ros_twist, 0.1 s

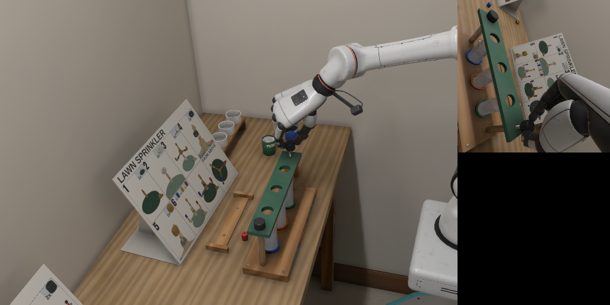R 557 -20 203, 23 -27 -93, 77 64 0, 10, tips 21 44 176, 22 87 178, 9 64 89, -14 61 79, -31 59 72. Base. Camera 147 1163 1046, 38 -73 -57, -91 -40 -9

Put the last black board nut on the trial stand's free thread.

twist: {linear: {x: -0.001, y: 0.008, z: -0.012}, angular: {x: 0.00, y: 0.00, z: 0.00}}
gripper: {position: 0.000}
thumb: {thumb_x: 0.000, thumb_y: 0.000, thumb_z: 0.000}
index: {index_x: 0.000, index_y: 0.000, index_z: 0.000}
middle: {middle_x: 0.000, middle_y: 0.000, middle_z: 0.000}
ring: {ring_x: 0.000, ring_y: 0.000, ring_z: 0.000}
little: {little_x: 0.000, little_y: 0.000, little_z: 0.000}
cmd_vel: {linear: {x: 0.000, y: 0.000}, angular: {z: 0.00}}
